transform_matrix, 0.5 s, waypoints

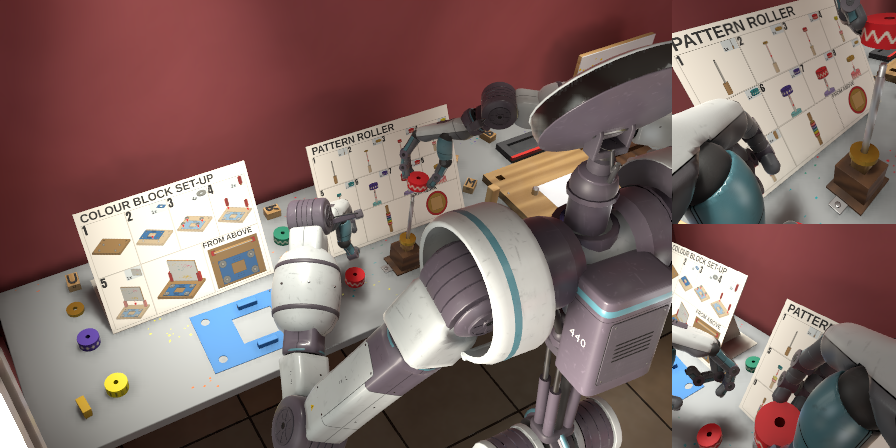R 586 -53 274, -21 37 -91, 87 50 1, 41, tips 21 26 153, 34 88 154, 9 86 154. L 561 125 142, -15 -39 -91, -94 35 0, 33, tips 23 -21 138, 23 -95 140, 9 -54 92. Base. Camera -611 716 1467, 65 -30 -70, -40 -92 2
right matrix: -0.457 0.865 -0.206 0.586 0.783 0.501 0.369 -0.053 0.423 0.007 -0.906 0.274; gripper: 0.041; thumb: 0.021 0.026 0.153; index: 0.034 0.088 0.154; middle: 0.009 0.086 0.154
left matrix: -0.320 -0.936 -0.147 0.561 -0.853 0.352 -0.387 0.125 0.413 0.001 -0.911 0.142; gripper: 0.033; thumb: 0.023 -0.021 0.138; index: 0.023 -0.095 0.140; middle: 0.009 -0.054 0.092
base: 0.000 0.000 0.000

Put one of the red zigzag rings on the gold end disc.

right matrix: -0.456 0.866 -0.207 0.578 0.782 0.501 0.371 -0.043 0.424 0.008 -0.905 0.269; gripper: 0.026; thumb: 0.022 0.042 0.150; index: 0.033 0.079 0.152; middle: 0.009 0.078 0.151
left matrix: -0.320 -0.936 -0.146 0.561 -0.853 0.352 -0.386 0.125 0.413 0.001 -0.911 0.142; gripper: 0.034; index: 0.024 -0.096 0.139
